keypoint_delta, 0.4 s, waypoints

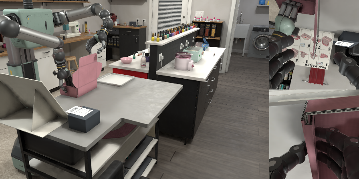R -446 545 1394, 15 99 -7, 44 0 90, 4, tips 0 -13 144, 23 8 146, 0 9 146, -23 9 146. L -273 299 1500, -37 70 -61, 89 9 -44, 63, tips 0 41 145, 23 -39 147, 0 -39 147, -23 -39 147. Base. Camera 588, 0 36 93, 100 -1 0

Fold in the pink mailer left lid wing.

R500507500500501504496501496t500521490i500489496m500489496r500490496 L500504497497501503505500497t500498500i500501500m500502500r500502500 B500500500
